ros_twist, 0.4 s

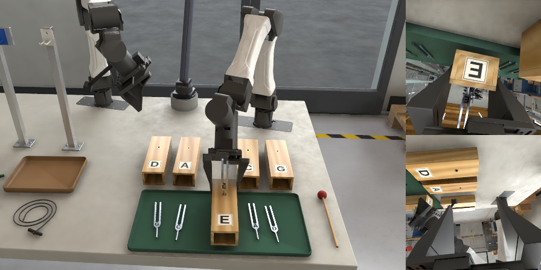R 329 -30 975, -19 53 -82, -93 -37 -2, 75. L 488 258 841, 71 14 -69, -22 98 -2, 60. Camera 1257 414 1495, -82 -22 -53, -26 97 0

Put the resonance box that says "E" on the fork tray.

right_twist: {linear: {x: 0.000, y: 0.000, z: 0.000}, angular: {x: 0.00, y: 0.00, z: 0.00}}
right_gripper: {position: 0.075}
left_twist: {linear: {x: 0.004, y: -0.002, z: -0.028}, angular: {x: 0.00, y: -0.01, z: 0.00}}
left_gripper: {position: 0.050}
